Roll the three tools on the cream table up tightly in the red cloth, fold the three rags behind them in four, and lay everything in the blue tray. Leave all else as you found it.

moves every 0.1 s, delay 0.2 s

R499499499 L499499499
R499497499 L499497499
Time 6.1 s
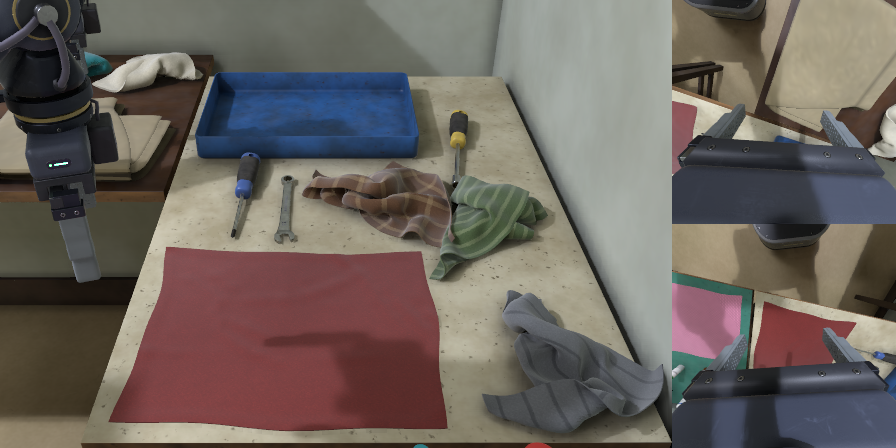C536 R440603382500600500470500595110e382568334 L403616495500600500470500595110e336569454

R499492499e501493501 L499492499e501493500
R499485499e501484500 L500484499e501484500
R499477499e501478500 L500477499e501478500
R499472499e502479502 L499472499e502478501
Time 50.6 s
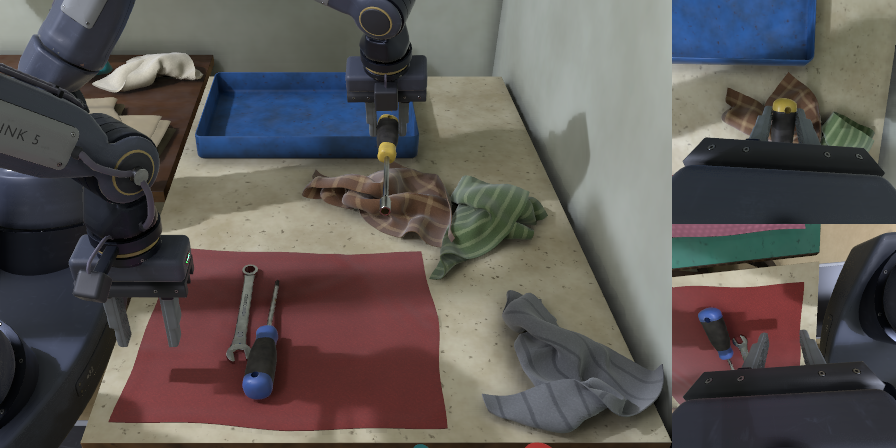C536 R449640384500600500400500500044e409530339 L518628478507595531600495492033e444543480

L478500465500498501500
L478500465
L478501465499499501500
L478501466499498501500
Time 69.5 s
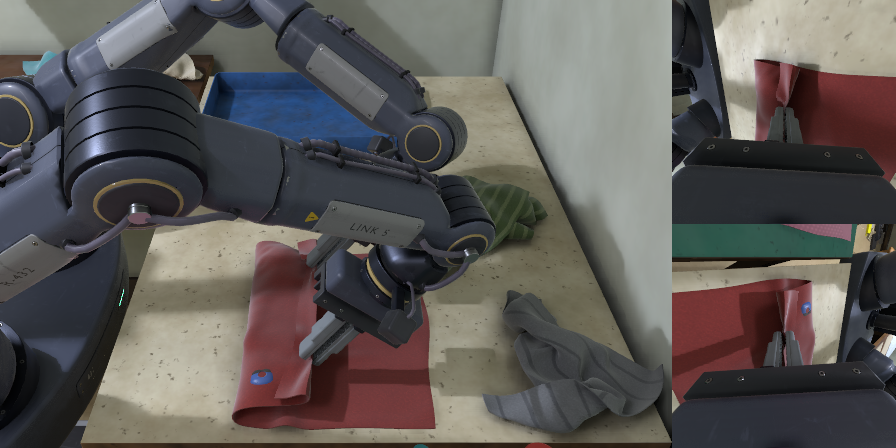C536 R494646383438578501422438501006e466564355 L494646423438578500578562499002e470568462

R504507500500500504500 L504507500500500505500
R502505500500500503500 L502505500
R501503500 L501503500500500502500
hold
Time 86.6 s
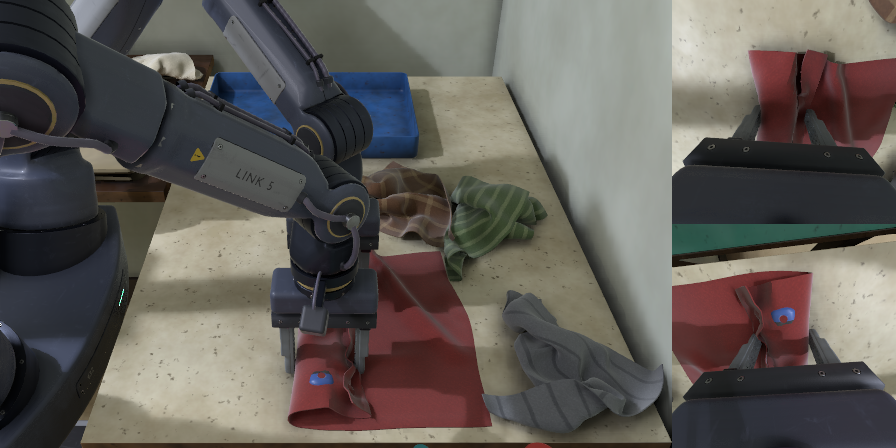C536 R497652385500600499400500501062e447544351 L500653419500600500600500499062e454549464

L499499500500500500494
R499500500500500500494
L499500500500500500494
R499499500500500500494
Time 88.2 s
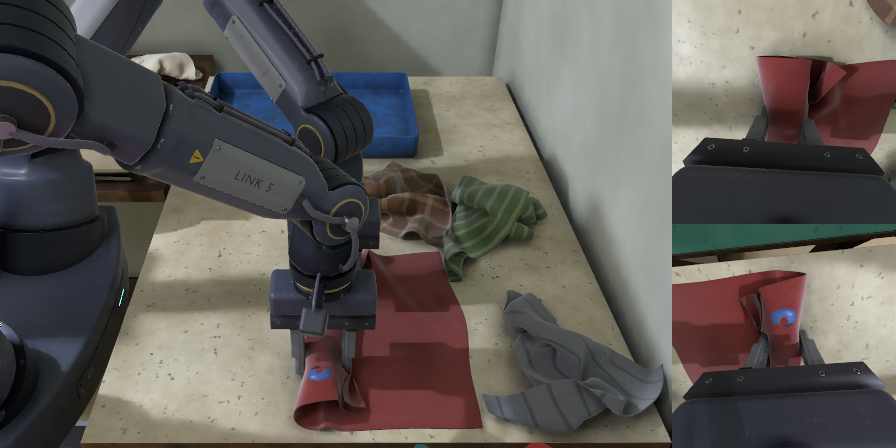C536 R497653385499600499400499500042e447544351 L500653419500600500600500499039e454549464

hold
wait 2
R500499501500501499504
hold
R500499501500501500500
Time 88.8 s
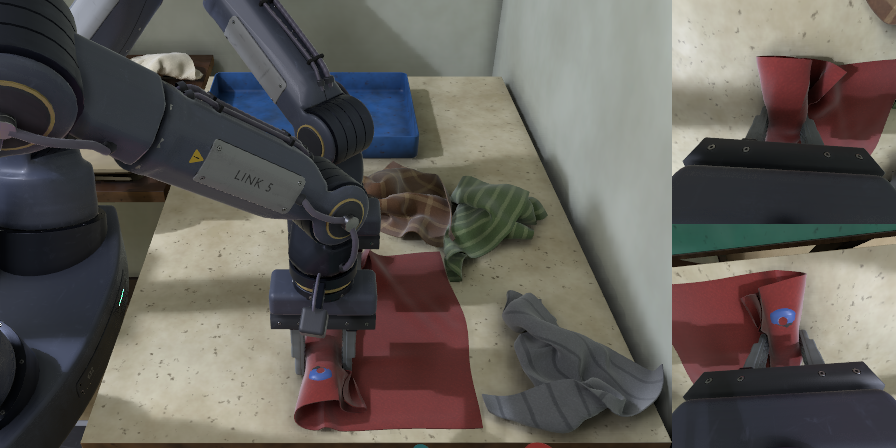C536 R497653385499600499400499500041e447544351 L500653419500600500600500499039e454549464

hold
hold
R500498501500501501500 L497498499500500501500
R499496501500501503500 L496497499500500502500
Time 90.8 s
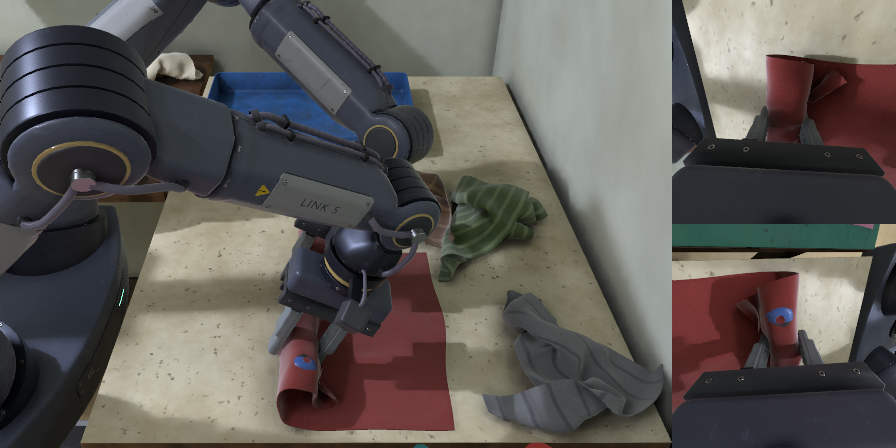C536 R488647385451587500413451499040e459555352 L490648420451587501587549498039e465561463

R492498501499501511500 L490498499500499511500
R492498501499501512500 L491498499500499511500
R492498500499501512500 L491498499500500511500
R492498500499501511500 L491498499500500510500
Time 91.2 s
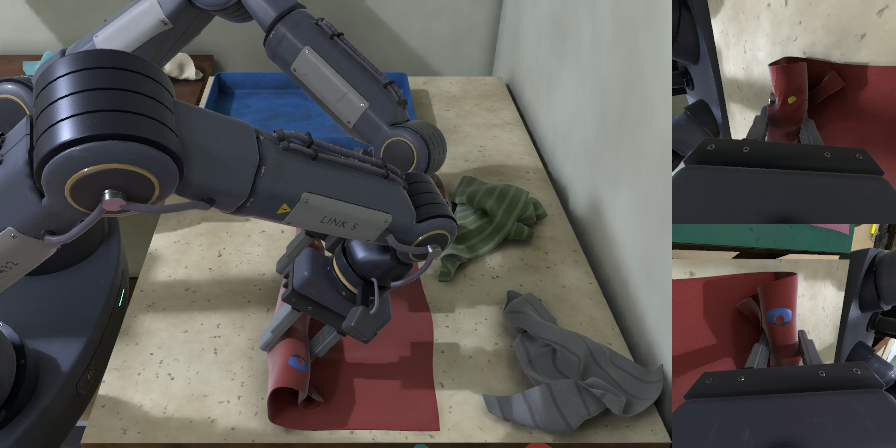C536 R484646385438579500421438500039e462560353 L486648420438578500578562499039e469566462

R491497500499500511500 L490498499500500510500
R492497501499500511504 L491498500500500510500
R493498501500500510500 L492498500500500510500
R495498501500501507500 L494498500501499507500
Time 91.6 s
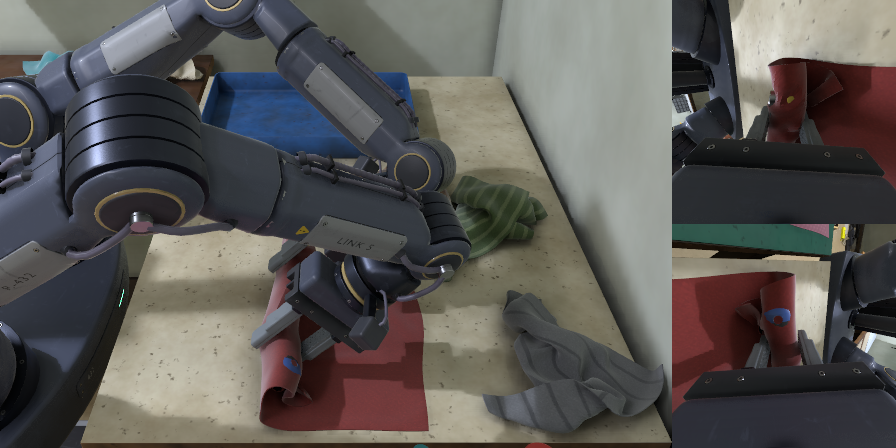C536 R481646385427568500432427500039e466564354 L483647419427568500568573499039e471571462

R496499500500501505500 L496498499501499504500
R497499500 L497498499500500502500
R498499500499500501500 L498499500500500501500
R499499501 L499499500
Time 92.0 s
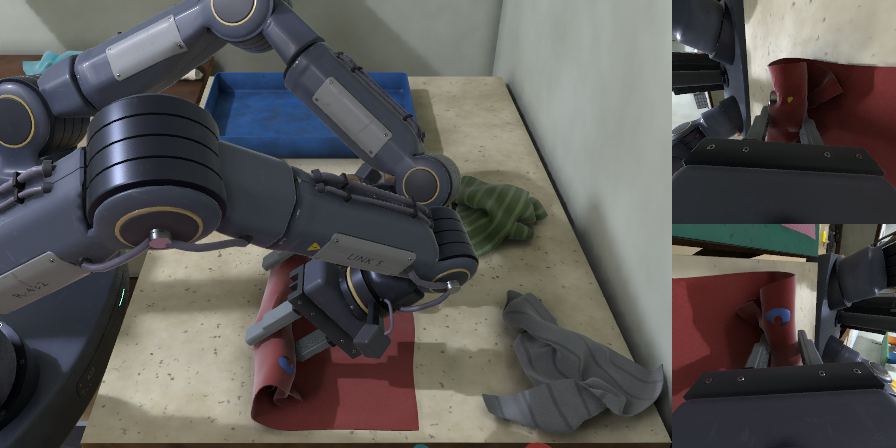C536 R480645385421561501439421500038e468567354 L481647419421561501561579499039e473574461

hold
hold
hold
hold
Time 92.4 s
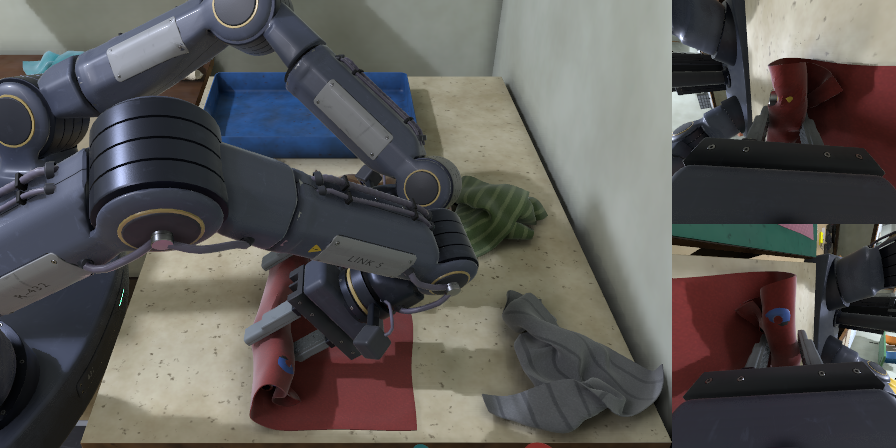C536 R479645385420561500439420500038e468567354 L481647419420560501560580498039e473574461

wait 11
R499500500500500499500 L499499500501499499500
R499500500500500498500 L498499500501499497500
R498500500500500495500 L498500500500500494500
R497501501499500493500 L497500500500500492500
R497501500499501491500 L497500500500500490500
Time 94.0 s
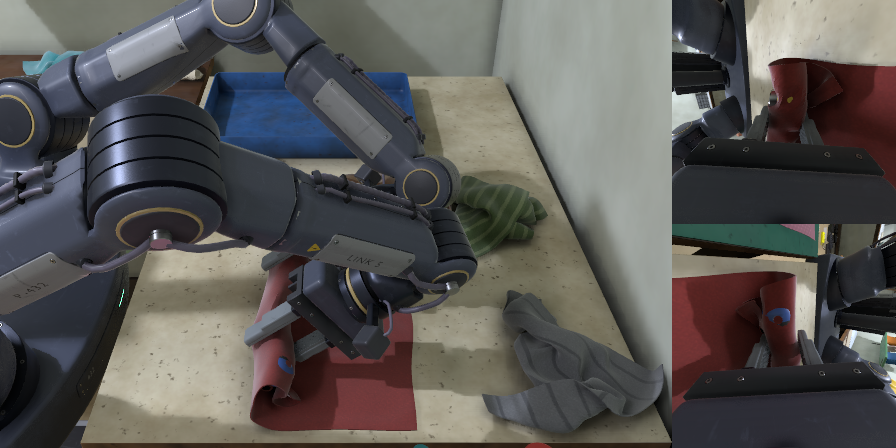C536 R479645385422562500438422500038e467565353 L481647419422562500562578499039e472572462

R497502500500501490500 L497501500501499489500
R497502500500500488500 L497501499501499489500
R497502500499500488500 L497501500501500489500
R497501501499501489500 L498501500500500488500
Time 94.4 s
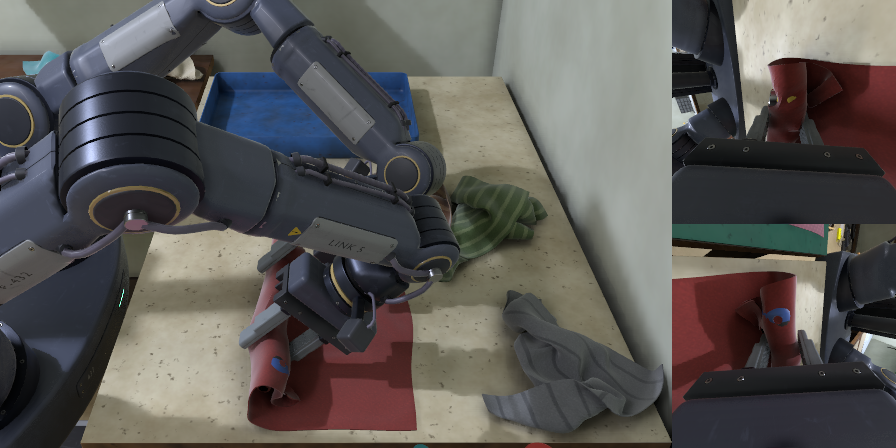C536 R478646385431572500428431500038e462559352 L480648419431572500572569499039e468566463

R497501501500501489500 L498501500500500488500
R497502501500500489500 L497501500500499488500
R497502500500500489500 L497501500501499488500
R497502500500500488500 L497501500501499487500
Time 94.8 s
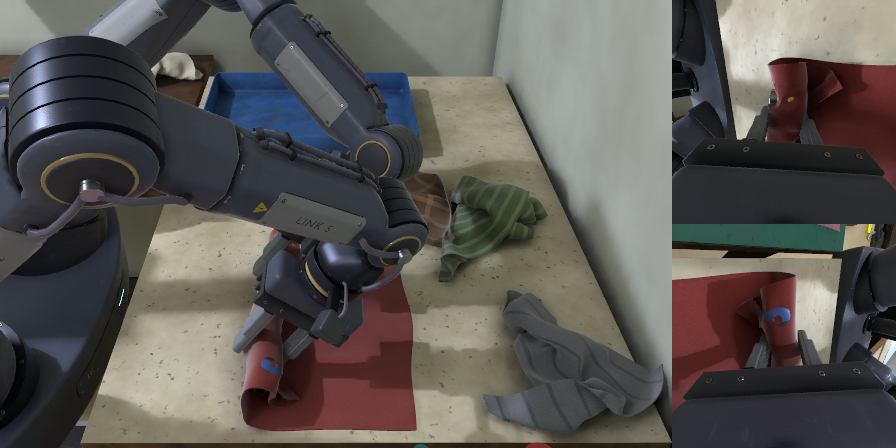C536 R477648385444583500417444500038e456553350 L480649419443582501582557498039e463559465

R497502500499501487500 L497501500500500487500
R496502501499501487500 L496502500500500486500
R497502501500500487500 L496502500501500486500
R497502500500500487500 L496502500501499486500
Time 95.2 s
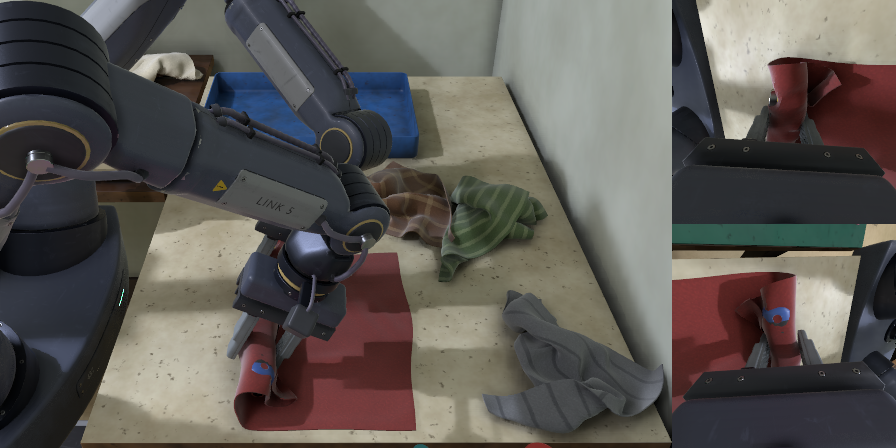C536 R476649385459591500409459500038e449547349 L479650419458591500591542498039e457552467

R497503500500501487500 L497502499500499486500
R497503500500501488500 L497502500500500487500
R497503500500500489500 L497502500501500488500
R497503500500500491500 L497502500501499490500
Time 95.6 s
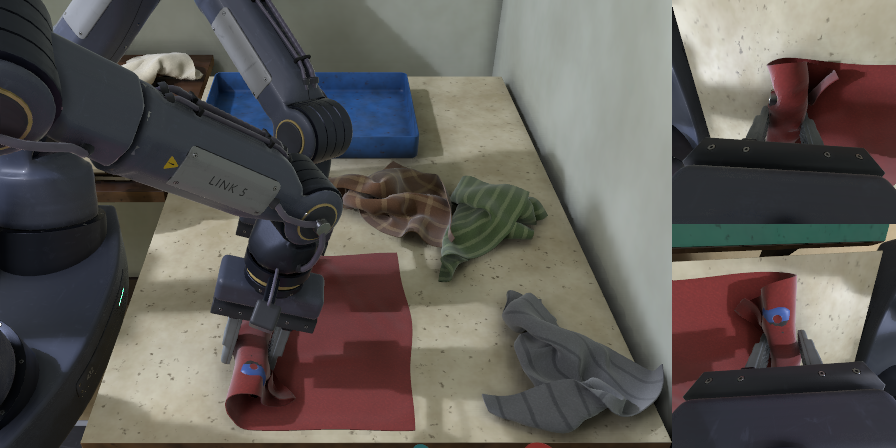C536 R475650385477597500403477500038e442541348 L478651419476597500597524498039e451546467

R497503500500501493500 L498502500500499493500
R498503500500501496500 L499501500500500495500
R498504500500501497500 L499501500501500496500
L498501500501499497500
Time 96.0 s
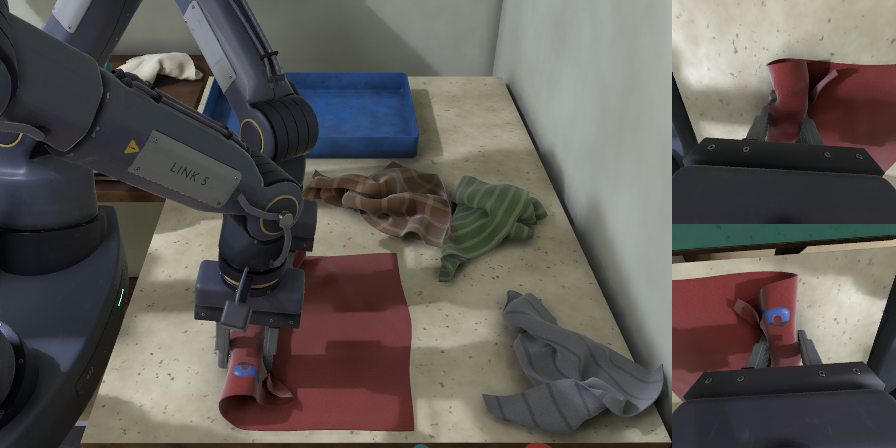C536 R474651385490599499401490500038e438539348 L477652419488599500599512498039e447543467

L498501500500499498500
R499502500500500500500 L499500500
hold
hold
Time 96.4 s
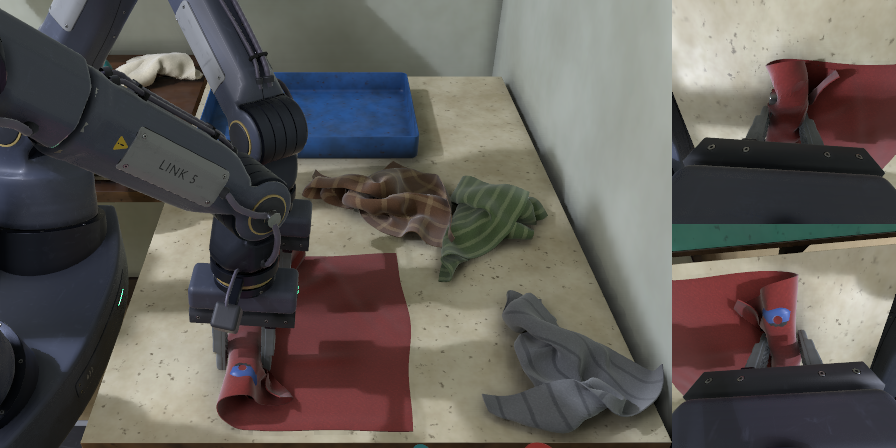C536 R474651385492600500400492500038e437538348 L477652419492600500600508498039e446542467

hold
R499499500500500500500
hold
hold
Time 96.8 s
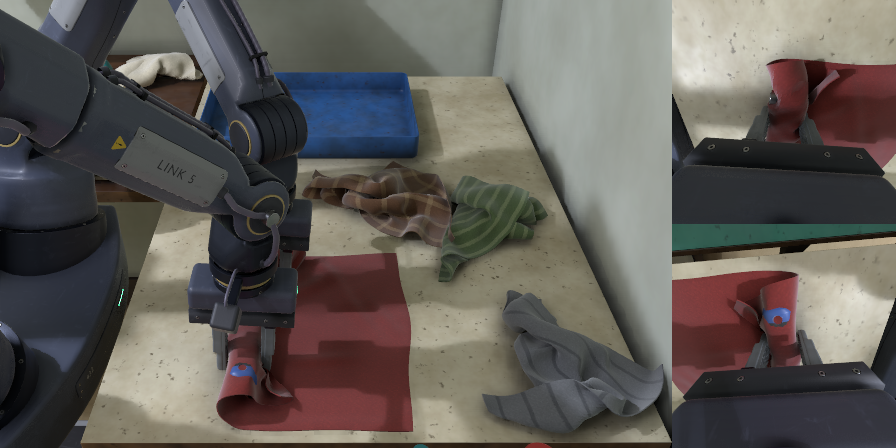C536 R474651385493600500400493500038e437538348 L477652419492600500600508499039e446542467

hold
R499500500500500500524 L499500500501500499523
hold
hold
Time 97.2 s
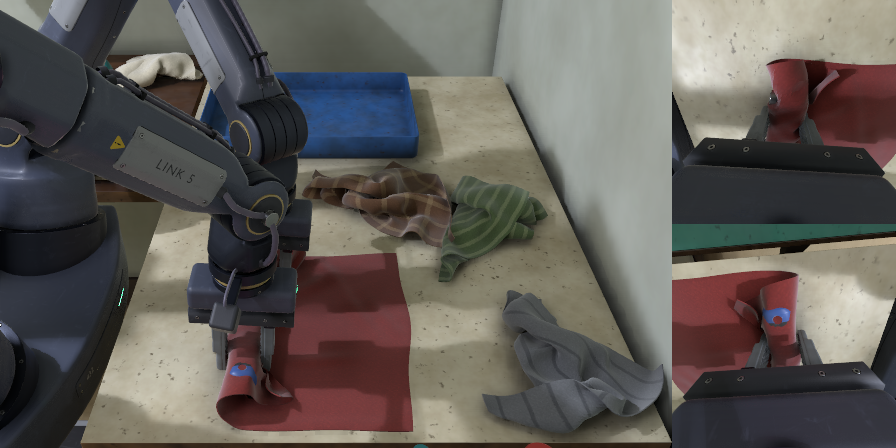C536 R474651385493600500400493500038e437538348 L477652419492600500600508498039e446542467

hold
hold
hold
hold
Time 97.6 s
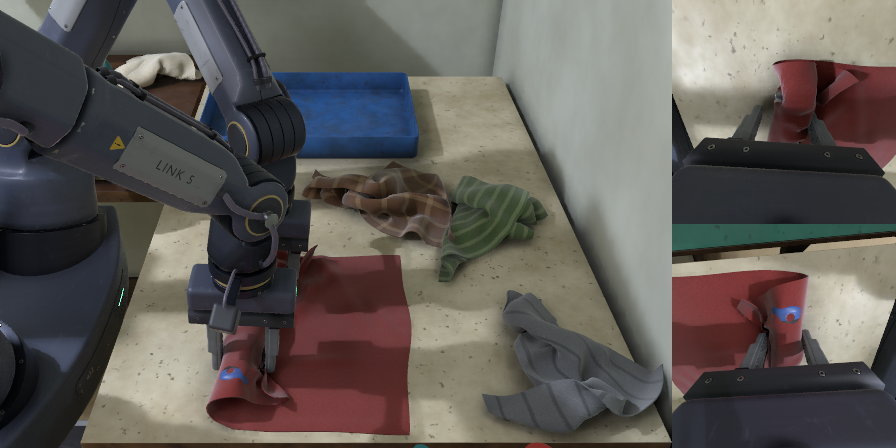C536 R474652385493600500400493500062e437538348 L477652419492600501600508499062e446542466

hold
hold
hold
hold
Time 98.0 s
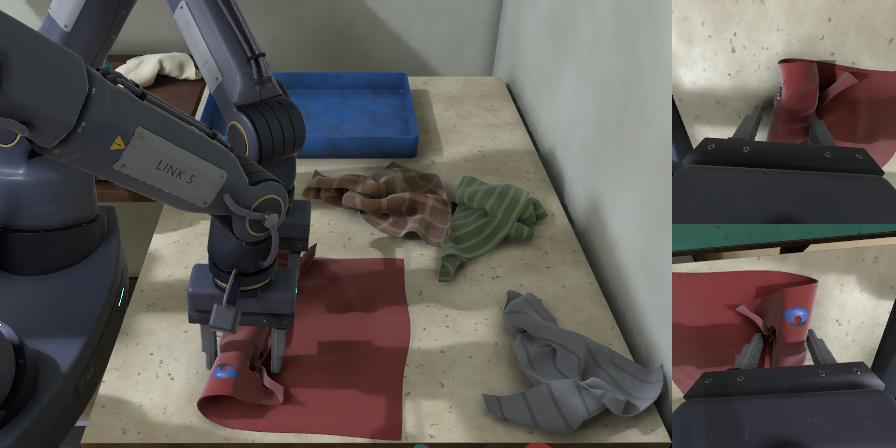C536 R474652385493600500400493500062e437538348 L477652419492600501600508499062e446542466

hold
hold
hold
R499491500500501502500 L500489500
R498482500 L501479500499499501500
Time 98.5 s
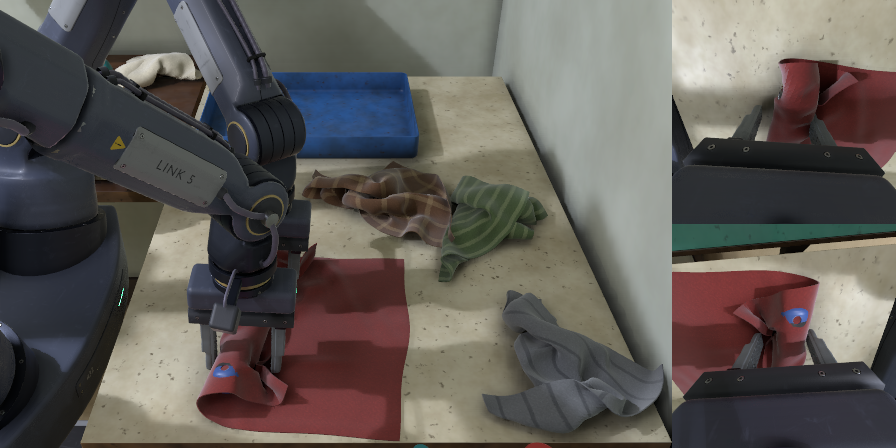C536 R474652385493600500400493500062e437538348 L477652419492600501600508499062e446542466

R498476500500501501500 L501473500
R497477500 L500475501
R498485500 L500483500
hold
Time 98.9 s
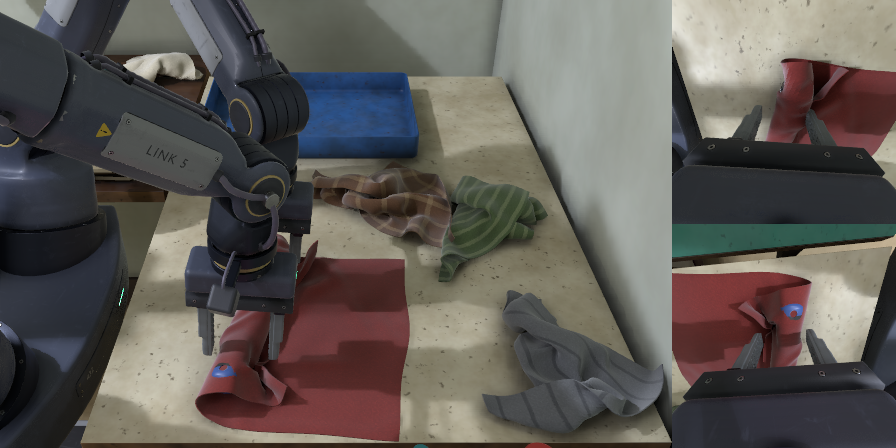C536 R473643385491600500400491501062e432536345 L477643419492600500600508499062e442540469

hold
hold
hold
R499499500500500501460 L499499500500500501460
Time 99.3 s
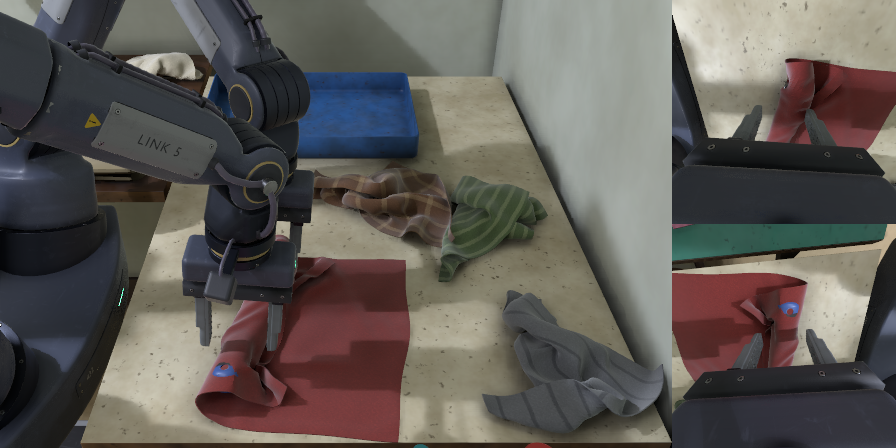C536 R473642385491600500400491501062e431536345 L478641419491600500600509499062e441539470

R498499500500500502460 L500499501500500501460
R496499499500500502460 L500499501500500502460
R494499499500500503460 L500499502500500504500
R493498498500500505460 L500499502500500505500
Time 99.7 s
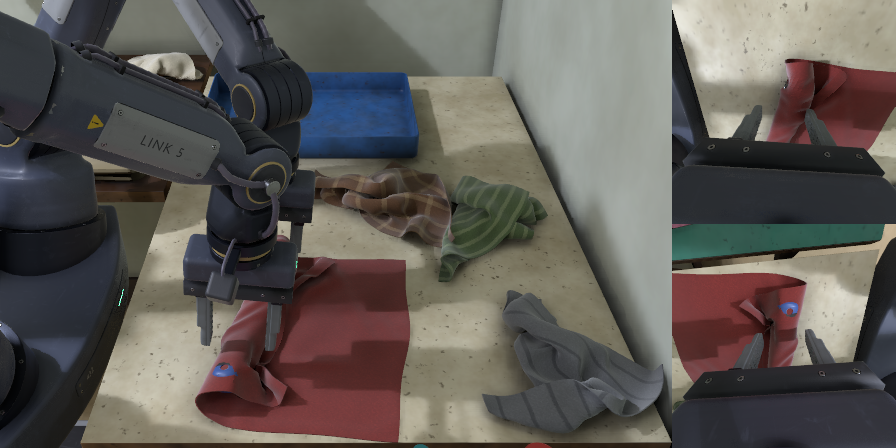C536 R473642385489599500401489501045e431536345 L478641420490599500599510499062e442540470

R493498498500500506469 L500499503500500505500
R492498498500500506500 L501499502500500505500
R492498498500500505500 L500499502500500506460
R493499498500500505500 L500500502500500506460
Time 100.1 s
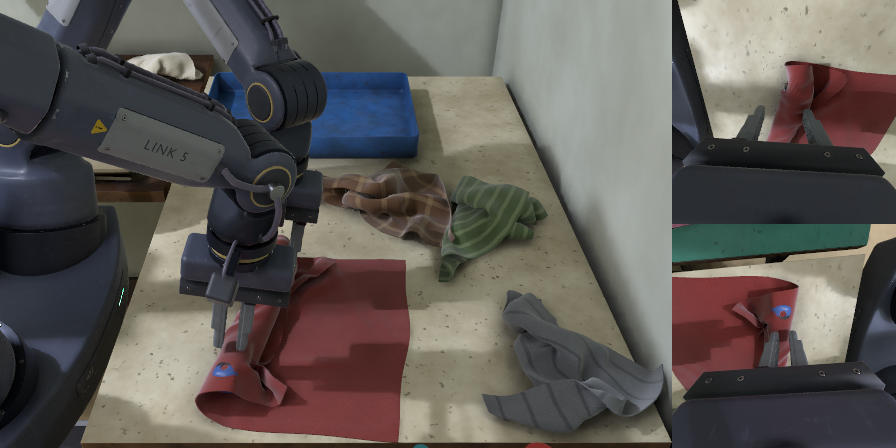C536 R470641384481598500402481501000e432537345 L478641420483598500598517499041e444541470

R494500498500500506500 L500501502500500506500
R495502499500500506500 L500503502500500506500
R496504500500500505500 L500504501500500505500
R497504500500500503500 L500503501500500503500
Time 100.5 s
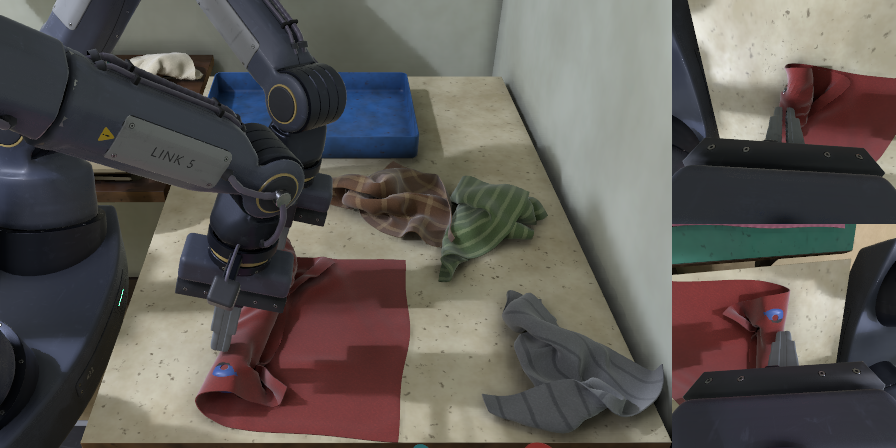C536 R468642384473596500404473501000e434538345 L478642421473596500596527499000e448544470

R498502499500500502500 L499502501500500502500
hold
hold
R499500500
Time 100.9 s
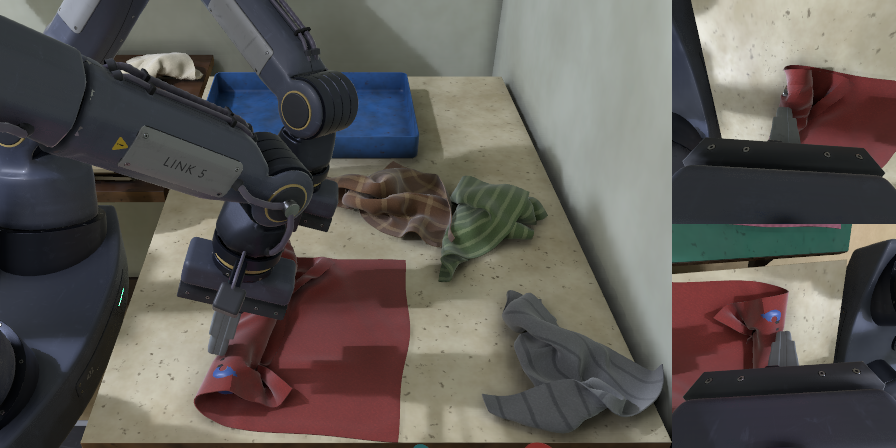C536 R467643383470595500405470501000e436539345 L479643421470596500596530499000e450545469

hold
hold
R499500500 L499500500
R499501500 L499501500
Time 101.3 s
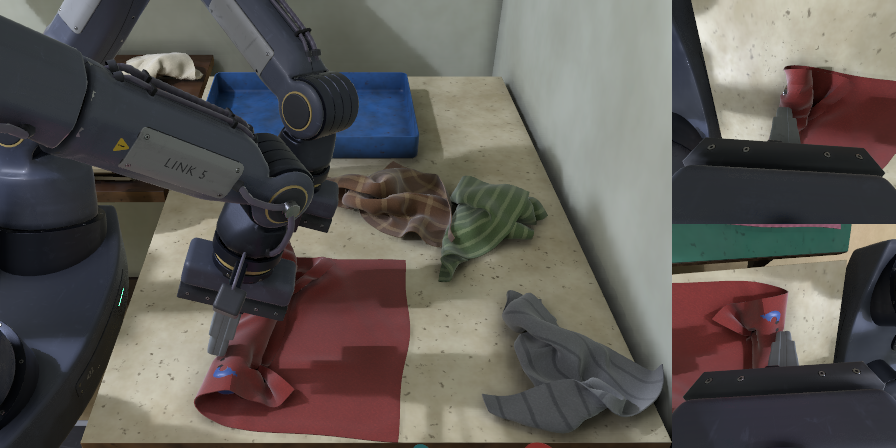C536 R467643383470595500405470501000e436539345 L479643421470596500596530499000e450545469

R501502500 L500501500
R502502500 L502501500
R504502500 L503501500
R504501500 L503501500
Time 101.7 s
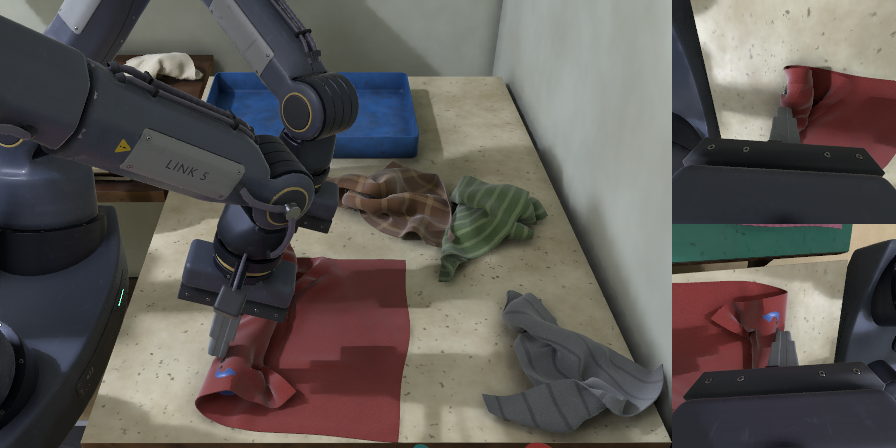C536 R468644383470595500405470501000e437539345 L479643421470596500596530499000e450546469

R504501500 L503501500
R503501501 L503501500
R503502501 L503502500
R504502500 L503502500
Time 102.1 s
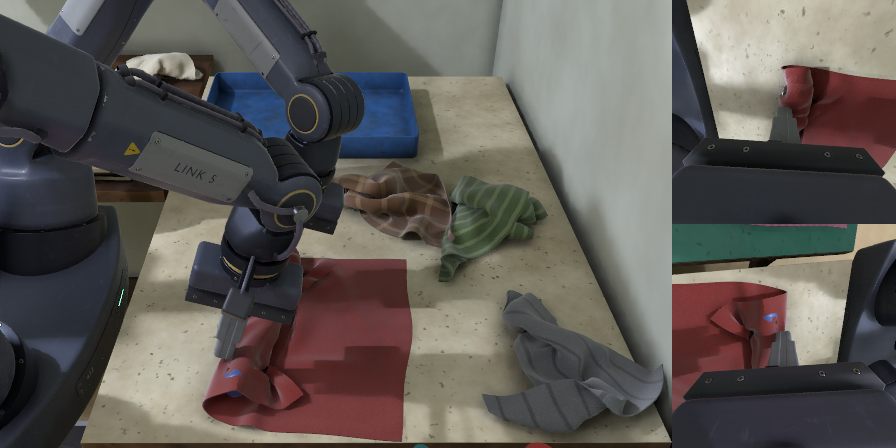C536 R469644383470595500405470501000e438540345 L481644421470596500596530499000e451546469

R504502500 L503502500
R504502500 L504502500
R504502501 L504503500
R504502501 L503503500
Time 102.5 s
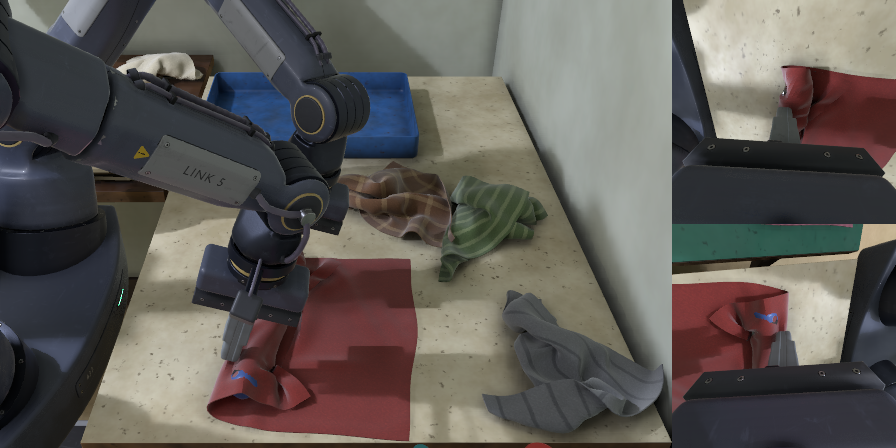C536 R471645383470595500405470501000e440541346 L482644421471596500596529499000e452547468

R504502501 L503503500
R504502500500500500500 L503503500
R504502500 L504503500
R504502500 L504503501500500500500
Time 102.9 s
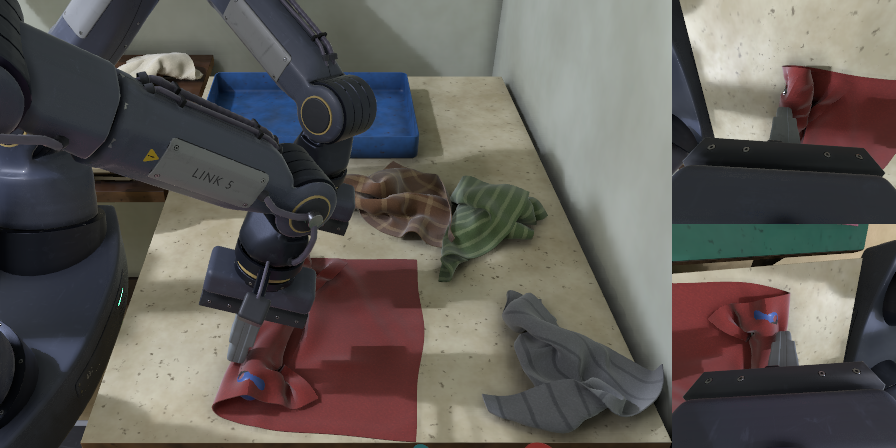C536 R473646383470595500405470501000e441541346 L484644421470596500596530499000e453548468

R504502501 L504503501
R504502501 L503503500
R504502500 L503503500
R504503500 L503503500
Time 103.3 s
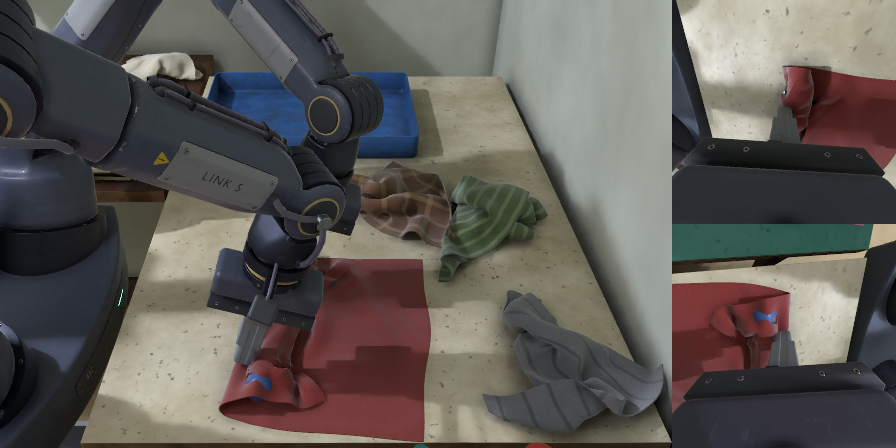C536 R475646383470595500405470501000e443542347 L486644421470595500595530500000e454549468

R504503500 L504503500
R504502501 L504503500
R505502500 L504503501
R505502500 L503503501
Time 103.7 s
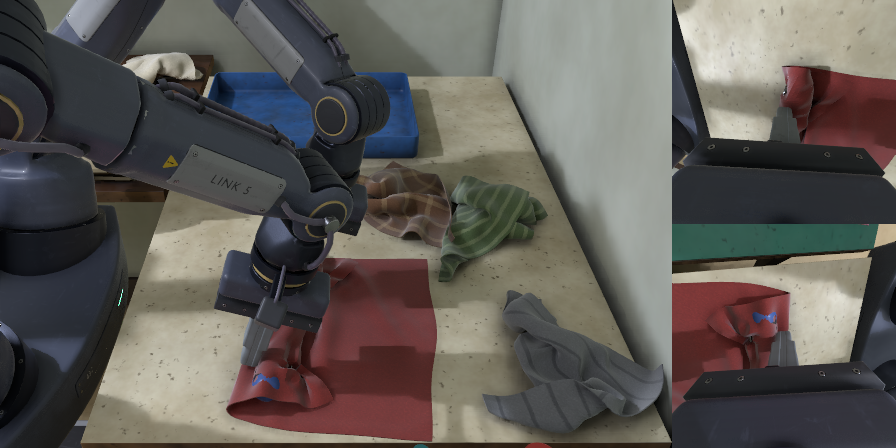C536 R476647383470595500405470501000e444543347 L488644421470595500595530500000e455550467

R504503500 L503503501
R504503501 L504503500
R504503501 L504504500
R504502500 L504503500
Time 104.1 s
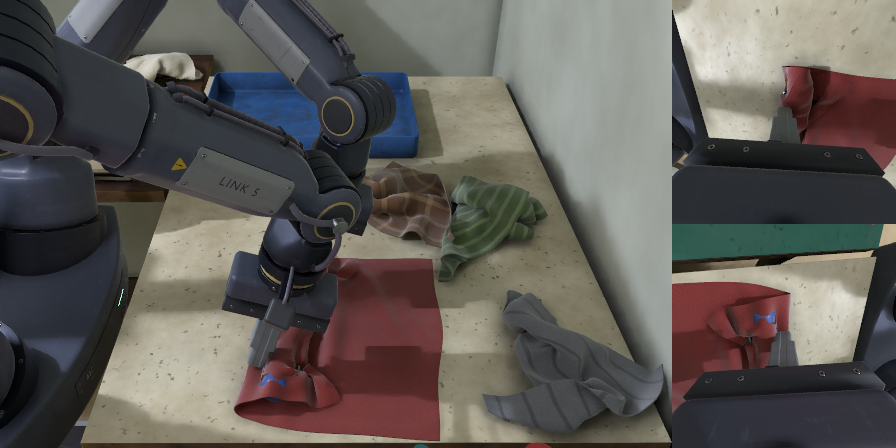C536 R478648383470595500405470501000e446544347 L490644421470596500595530499000e456550467

R504502500 L503503501
R504502500 L503504501
R504503500 L504503501
R504503500 L504503501
